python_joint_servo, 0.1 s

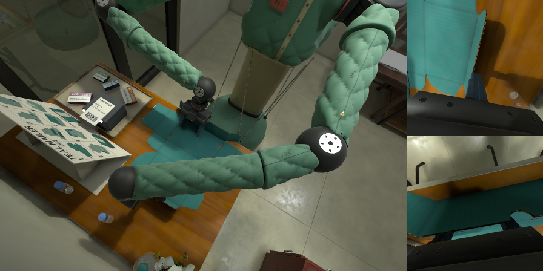R joints 60 48 -93 130 34 -83 87, 575 -127 768, 40 1 -92, -1 100 0, 80. L joints 80 6 -95 60 89 -84 -37, 902 -111 818, -12 0 -99, 99 0 -12, 0. Torso joints 675. Base. Camera 966 65 1565, -44 -14 -89, -51 85 12
right.servo_j([1.052, 0.830, -1.623, 2.277, 0.597, -1.444, 1.516])
right.gripper.move(0.080)
left.servo_j([1.390, 0.113, -1.653, 1.042, 1.555, -1.458, -0.642])
left.gripper.move(0.000)
torso.move(0.675)
base.move(0.000, 0.000, 0.000)

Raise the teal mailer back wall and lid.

right.servo_j([1.048, 0.828, -1.626, 2.259, 0.587, -1.431, 1.512])
left.servo_j([1.391, 0.085, -1.665, 0.975, 1.593, -1.468, -0.687])
torso.move(0.673)
